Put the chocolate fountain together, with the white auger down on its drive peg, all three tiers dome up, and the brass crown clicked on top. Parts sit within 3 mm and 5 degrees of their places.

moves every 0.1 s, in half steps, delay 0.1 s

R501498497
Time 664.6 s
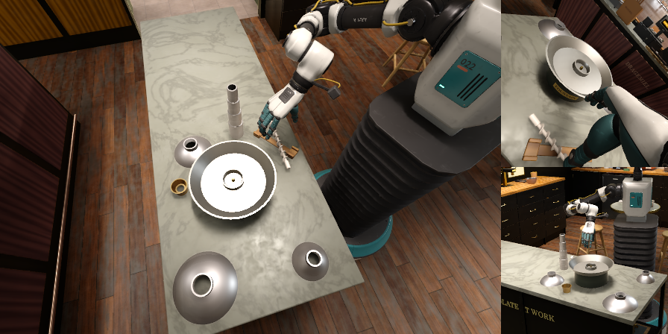C560 R518647373500600500416500445096t515488623i521606624m504606625r487607622l472604602e556611463

hold
Ri501500500r500489501l500498501
Ri502500500m501500500r500458494l502476507
Ri502500500m502500500r502437467l506446496
Rm502500500r503451448l507440468
Rl505463455
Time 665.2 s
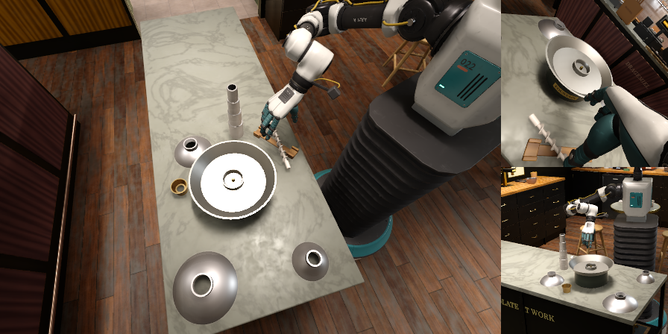C560 R518647373500600500416500445096t515488623i523605624m505606625r489549601l476561605e556611463

Rl501490465
Rl500500486
Rt500501500i500499500m500499500r500500495l500501494
R499496496496500501500t500512501i500485501m500488500
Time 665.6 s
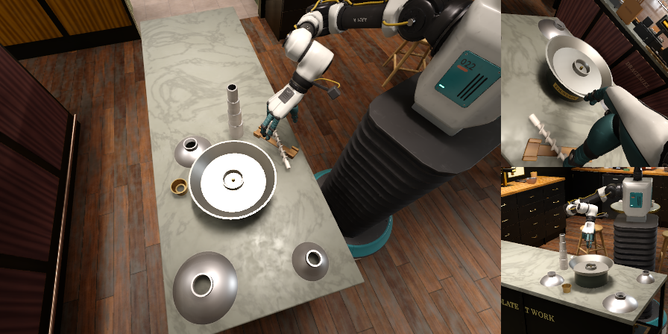C560 R518647373500600500416500445096t515488623i523606624m506606625r490540571l478538563e556611463

R496498491487502499500
R491500487479504497500t500514501i501487500m500488500
R486502483469504494500t500512500i501489500m500488500
R482500481462504494500t500513500i500488500m500488500
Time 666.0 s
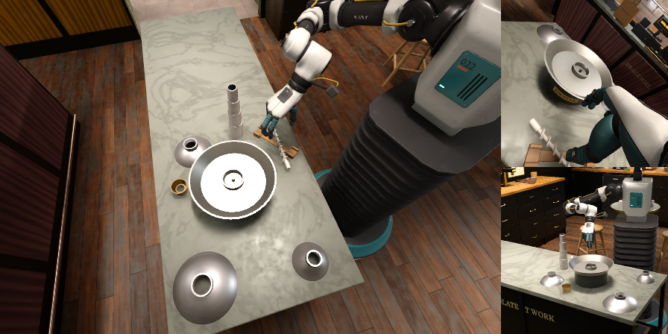C560 R517647371501600490415496447073t515502624i524589625m506592625r490540566l479539560e556604467

R483500478460506493500t500512500i500490500m500488500
R483500478458506492500t500504500i500495500m500495500
R481502479458506492500t500503500i500497500m500495500
R482502483458506494500t500503500m500496500
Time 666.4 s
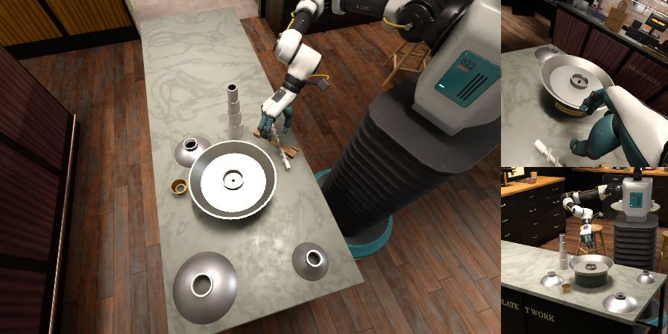C560 R514648367505594467414488451050t515514624i524578625m506580625r490540566l479539560e556594470

R484504487458508494500t500502500i500498500m500498500
R487504492458508494500t501512498i499494499m500494498r500501498l500500498
R489502495458508492500t500504500i500498500m500497500r500500499l501500500
R499502496466504492500t500499500i500502500m500501500r500500501
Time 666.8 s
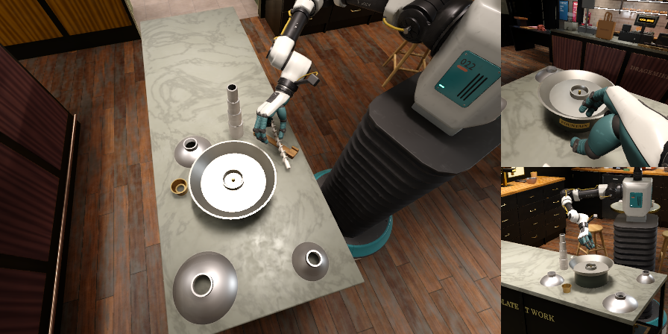C560 R510648364507579439410478462037t516521624i523573625m506574624r490540565l478539559e556587471

R499500498475504495500m500503501r500500501l500500501e519530507
R498500501482504498500
R495498503484506498500
R499498503484504498500
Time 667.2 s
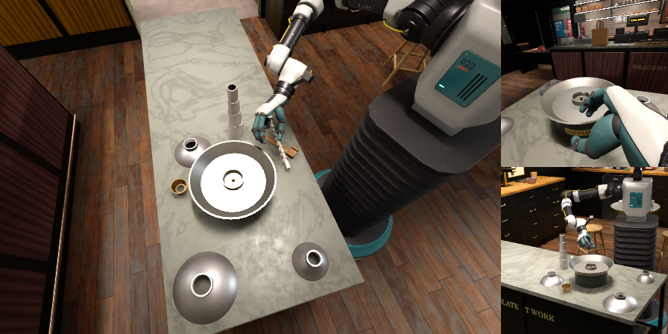C560 R510649364508568428408476468043t515518624i524576625m506576625r490540566l479539560e558592472

R501498502483504497500
R502500506475506495500
R503500512466510492500
R504500517462512489500
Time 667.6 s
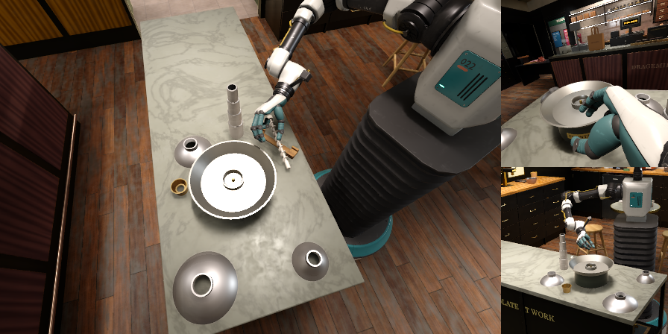C560 R509648365506556417407474475044t515518624i524576625m506577625r490540566l478539560e561596473

R505498518462512489500
R507496517462512489500
R507496517461512488500
R508496519461512488500
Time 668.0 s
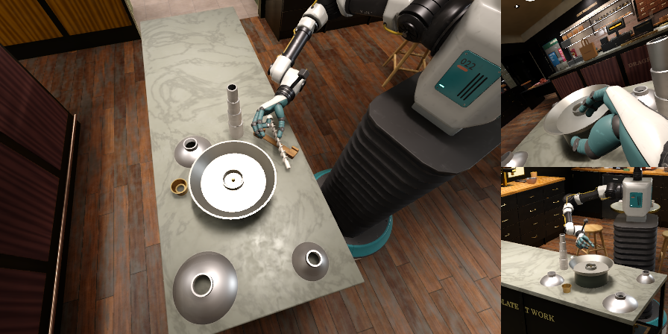C560 R510648368502532405403477490044t515518624i524576625m506577625r490540566l478539560e568603474

R508496519462512487500
R508494519464512486500
R509492518463512484500
R509492518463512484500
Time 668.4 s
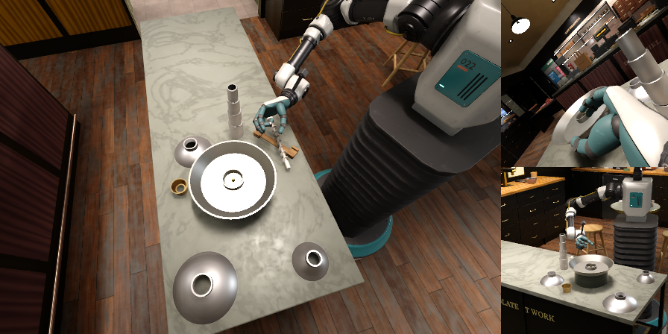C560 R511646372496507400401485503044t515518624i524576625m506577625r490540566l478539560e575612475

R509492518463514484500
R508492519463514484500
R507492517465512483500
R507492517465512483500
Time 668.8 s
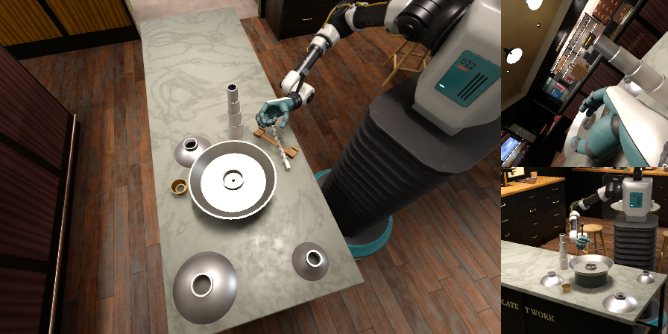C560 R512644376487483402401498514044t515518624i524576625m506577625r490540566l478539560e583619473

R508492516465512483500
R508492516463512484500
R508492516463512484500
R507492514463512484500
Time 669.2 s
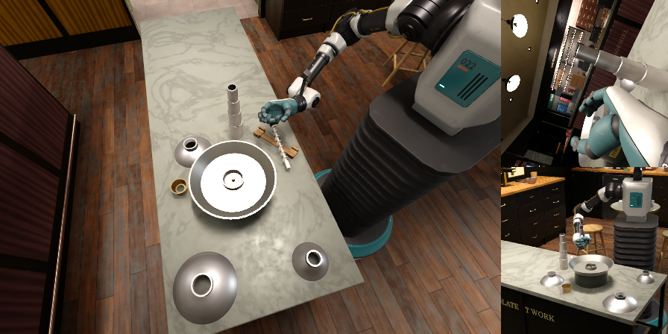C560 R513642380476462411403514520044t515518624i524576625m506577625r490540566l478539560e592626471

R507494514465512483500
R506494516463512481500
R504494514465510483500
R503494515463510484500
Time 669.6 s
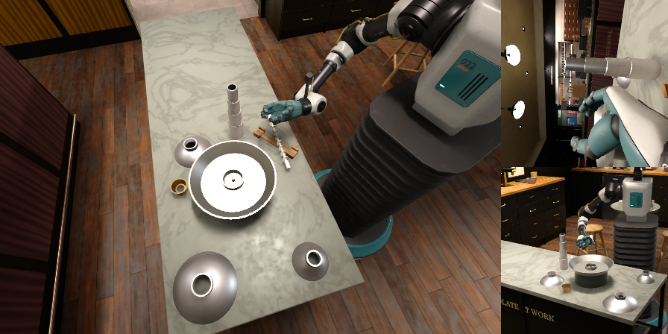C560 R514641383465447423407528522044t515518624i524576625m506577625r490540566l478539560e598631468

R502494513463510484500
R502494513463512484500
R501494512463512484500
R499496513463510484500
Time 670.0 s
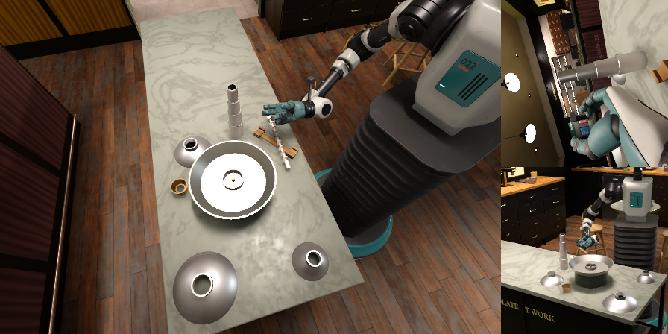C560 R514639388452433443413546519044t515518624i524576625m506577625r490540566l478539560e607637462

R498496511463510484500
R498498511466510484500
R497500509468510488500
R496500508474506491500
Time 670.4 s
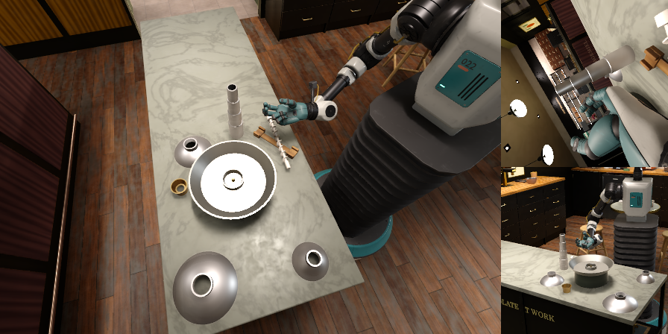C560 R513639391441427464420559512044t515518624i524576625m506577625r490540566l478539560e612642457

R495498503483504492500
R497498499492502496500
R499498498497502499500
hold
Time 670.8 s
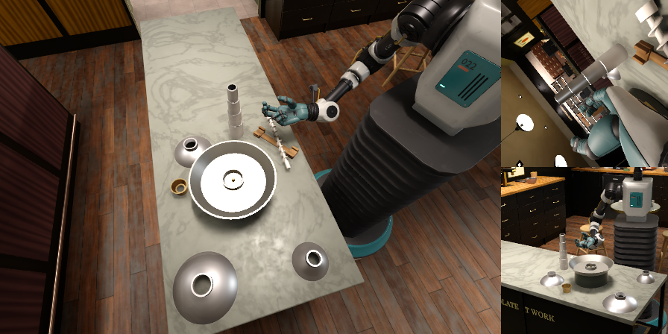C560 R512639393438427473423563508044t515518624i524576625m506577625r490540566l478539560e614643455

hold
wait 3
R501496494
hold
R499496496
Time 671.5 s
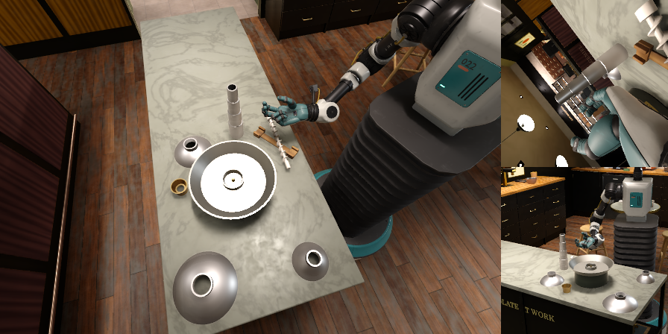C560 R512639393438426474422563508044t515518624i524576625m506577625r490540566l478539560e614644454

hold
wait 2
B500504497
B500514489
B501527480
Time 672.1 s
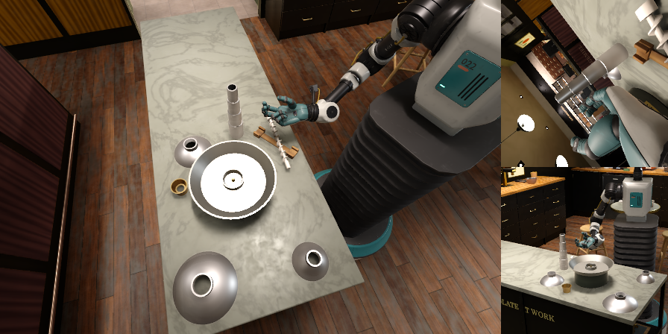C560 R512639393438426474423563508044t515518624i524576625m506577625r490540566l478539560e614644454

B502539471
B503549463
B504557457
B504561454
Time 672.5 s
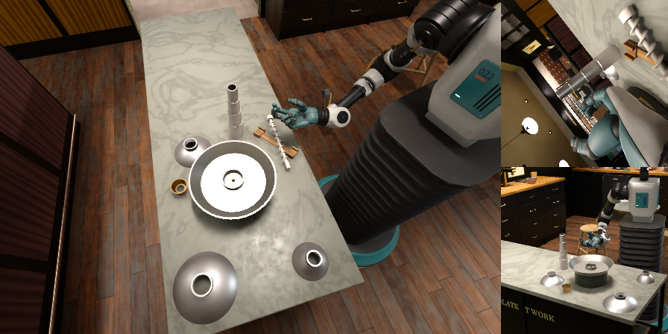C560 R522639389436426479423563514044t515518624i524576625m506577625r490540566l478539560e629644441

B504561453
B504561452
B504557456
B503551461
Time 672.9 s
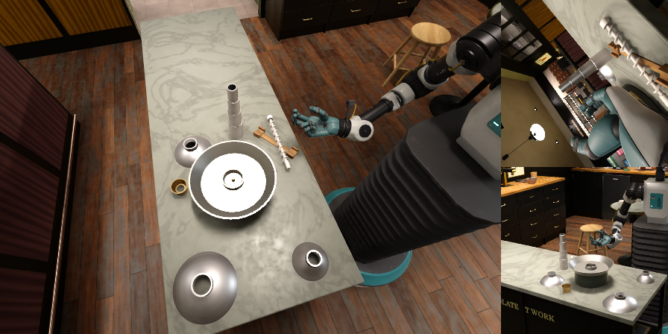C560 R538639381434426488426563525044t515518624i524576625m506577625r490540566l478539560e651644419

B502541468
B501530477
B501517487
hold
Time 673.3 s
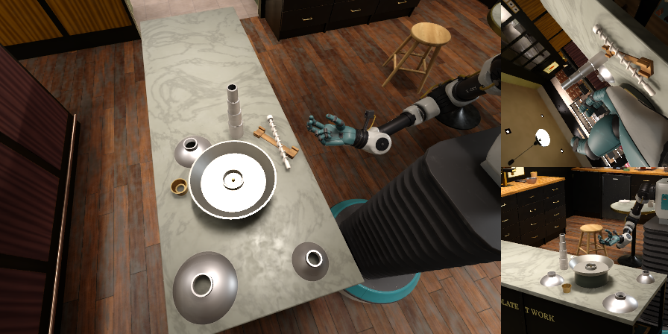C560 R549638373433426495429563532044t515518624i524576625m506577625r490540566l478539560e665643400

hold
hold
hold
hold
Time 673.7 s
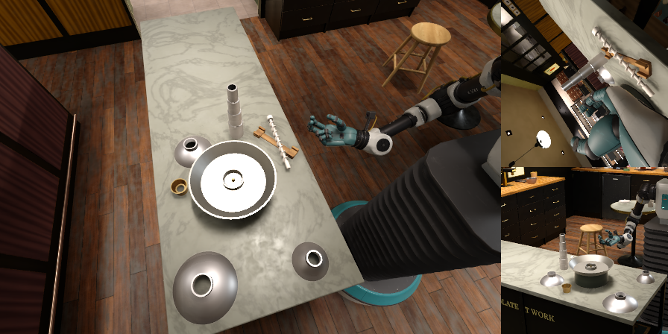C560 R549639375433426496429563532044t515518624i524576625m506577625r490540566l478539560e665644400

hold
hold
hold
R497500502493502500500
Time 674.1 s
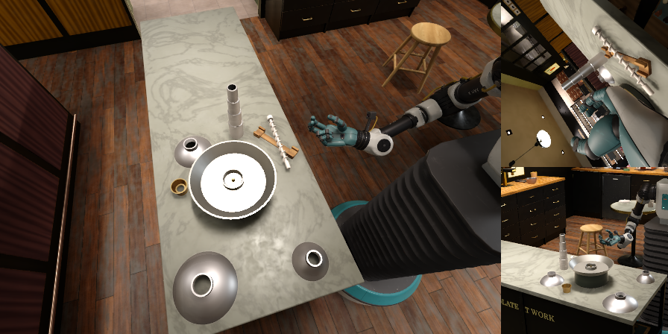C560 R549639374433426495429563532044t515518624i524576625m506577625r490540566l478539560e666644399

R492502503484504501500
R487504506472508502500
R484506508465510502500
R482508512461510502500
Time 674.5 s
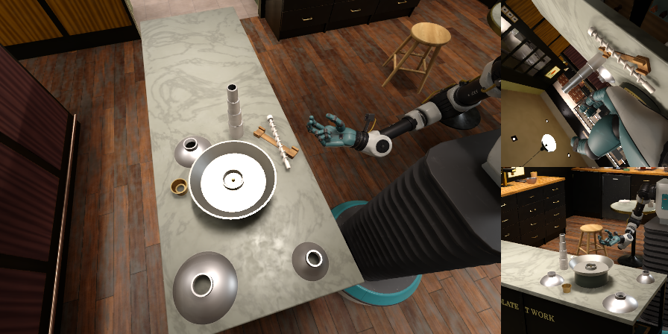C560 R548639376433426507430566527044t515518624i524576625m506577625r490540566l478539560e665647393

R480510513461510502500
R480510513459510503500
R482510512459510503500
R481508511459510503500
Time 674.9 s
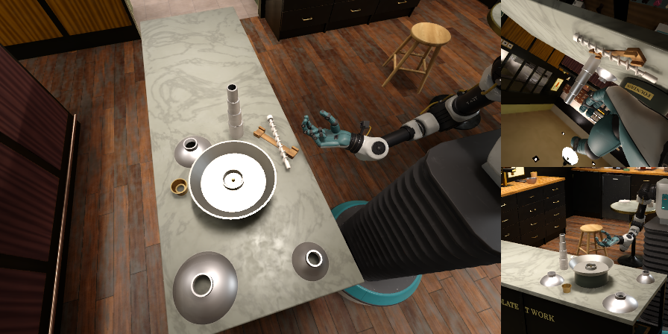C560 R544642379436430532430570513044t515518624i524576625m506577625r490540566l478539560e663652385

R481508511459512503500
R481510511459512503500
R481512511459510503500
R481512511460510505500
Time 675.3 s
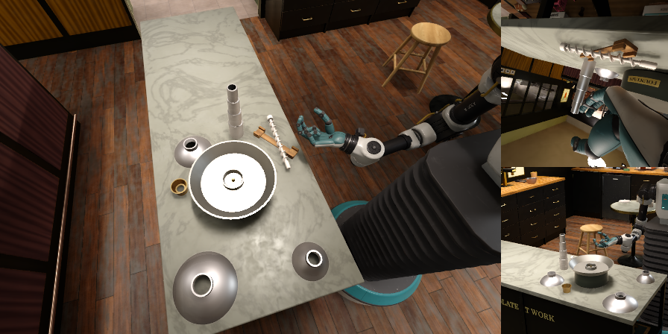C560 R541645383441441555428570498044t515518624i524576625m506577625r490540566l478539560e658656377

R482510509460510505500
R481510508458512506500
R483510507458510506500
R483512507457512504500
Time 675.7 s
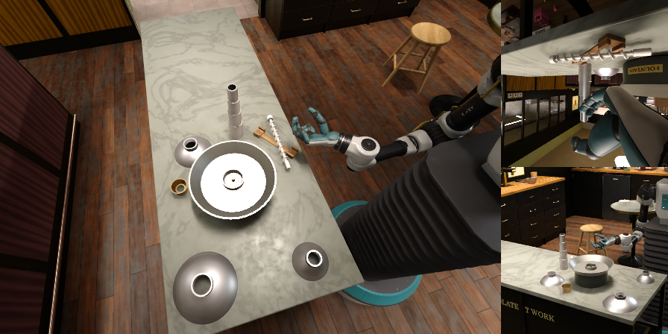C560 R538647386447454571426566486044t515518624i524576625m506577625r490540566l478539560e655658372

R483512507459510503500
R482510505460512505500
R482510505460512505500
R483510504458512506500
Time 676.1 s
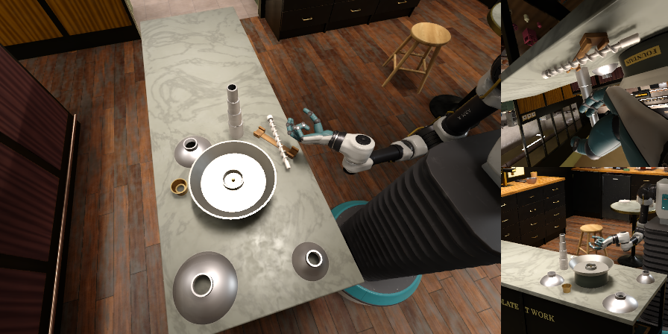C560 R534651388455477586422556474044t515518624i524576625m506577625r490540566l478539560e647660366

R482508502458512506500
R484510501460512505500
R484510501459510503500
R484508501459510503500
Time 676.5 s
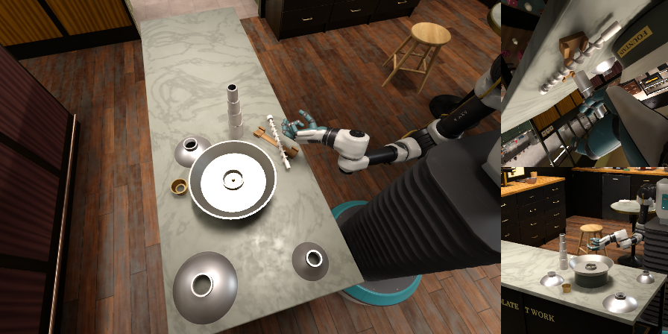C560 R531654389462498592418546467044t515518624i524576625m506577625r490540566l478539560e643660365

R483508499459512503500
R483508499459512503500
R484508498459512503500
R484508498459512503500
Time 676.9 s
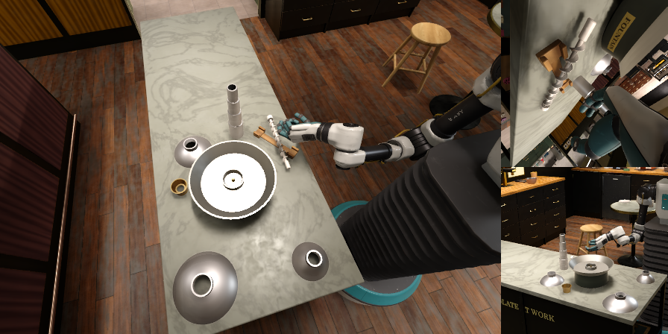C560 R528658389469526591414533461044t515518624i524576625m506577625r490540566l478539560e634660366

R484506498461512502500
R486508497461512502500
R486506497459514503500
R486508497459514503500
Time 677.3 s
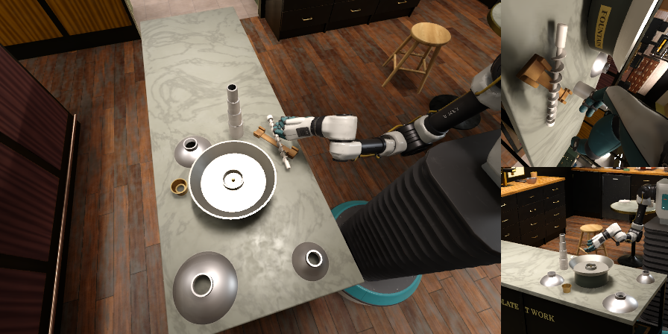C560 R525661389476549583410521461044t515518624i524576625m506577625r490540566l478539560e628659370

R486506497458514502500
R488508496460512501500
R489508498460512501500
R491510497460514501500
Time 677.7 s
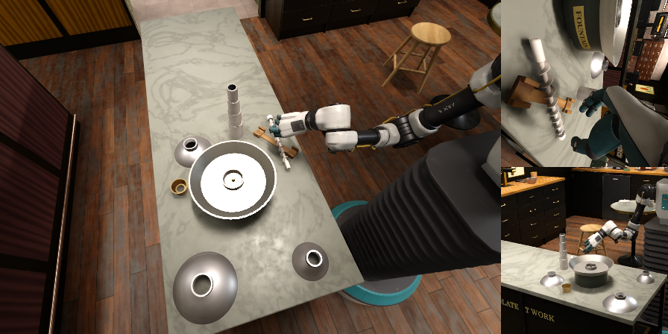C560 R523664388481568571407511465044t515518624i524576625m506577625r490540566l478539560e624657376

R492510498460514498500
R494512499462514497500
R496510501465514497500
R498510501471512500500
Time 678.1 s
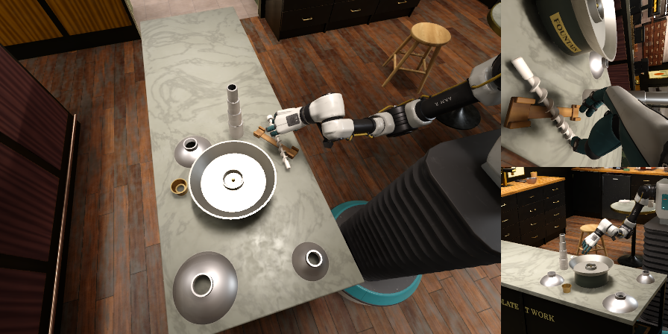C560 R521667388488585552404503472044t515518624i524576625m506577625r490540566l478539560e621653385

R500506500478508500500
R502502499
hold
hold
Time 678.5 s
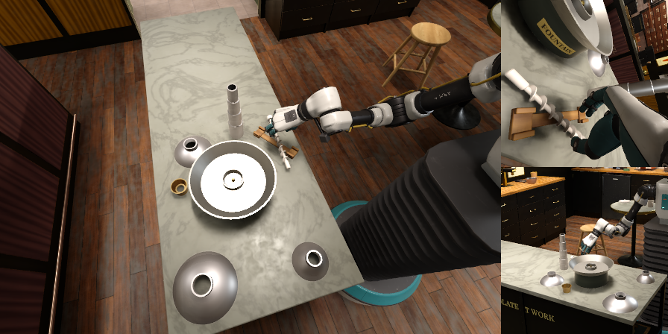C560 R521670387491592538403500478044t515518624i524576625m506577625r490540566l478539560e621650391

hold
hold
R503498501
hold
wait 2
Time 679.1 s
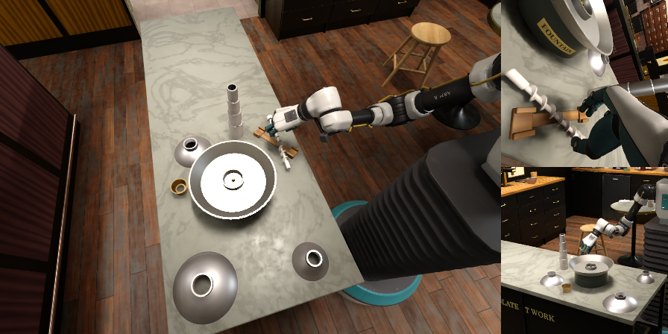C560 R521670388491592538403500478044t515518624i524576625m506577625r490540566l478539560e622650392

R499514496
R497532495t500503500i500497500m500496500
R498546497t500505500i500498500m500498500
R501548497500500500500i500496500m500496500
